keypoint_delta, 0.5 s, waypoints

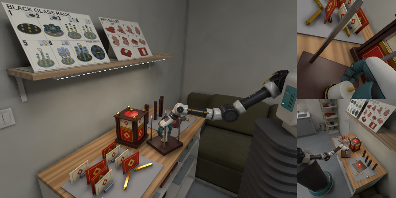R 120 640 1047, -3 100 4, -95 -2 -30, 35, tips 16 22 125, 24 71 126, 6 73 126, -10 40 65, -22 40 58. Base. Camera 724, 0 33 94, 100 0 0

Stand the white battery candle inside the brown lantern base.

R501514499494500501503500504t500502500i500498500m500500500r500500500l500500500 B500500500
